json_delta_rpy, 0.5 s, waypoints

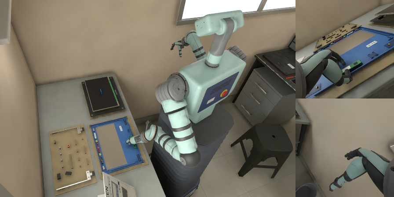R 466 -278 1062, 0 0 -100, 100 0 0, 81, tips 13 -10 103, 18 89 104, 3 90 105. L 121 326 832, 34 -8 -94, -24 -97 0, 8, tips 15 -25 90, 15 -54 92, 5 -37 59. Base. Camera -448 761 2005, 51 -45 -73, -59 -80 9

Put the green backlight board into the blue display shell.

{"right": {"position": {"x": -0.2, "y": -0.4, "z": 0.0}}, "left": {"position": {"x": -1.8, "y": -12.6, "z": 8.8}, "rotation": {"roll": 0.5, "pitch": 2.2, "yaw": -0.8}, "grip": 0.11, "thumb": {"thumb_x": 0.0, "thumb_y": 0.0, "thumb_z": 0.7}, "index": {"index_x": -0.1, "index_y": -0.2, "index_z": 0.0}, "middle": {"middle_x": 0.0, "middle_y": 0.0, "middle_z": 1.6}}, "base": {"forward": 0.0, "left": 0.1, "turn_left": 0.0}}
